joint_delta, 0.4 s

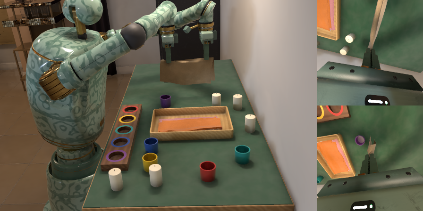R joints 133 -15 -93 64 -100 114 31, 464 140 1003, -1 -1 -100, -18 98 -1, 2. L joints 116 23 -75 66 146 -142 -71, 630 171 1003, 0 0 -100, -17 99 0, 2. Torso joints 180. Base. Camera 680 -1249 1467, -18 88 -44, 98 16 -8

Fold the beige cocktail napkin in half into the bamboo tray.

R500498500498500500500500 L499501501501500500499501 B510394474
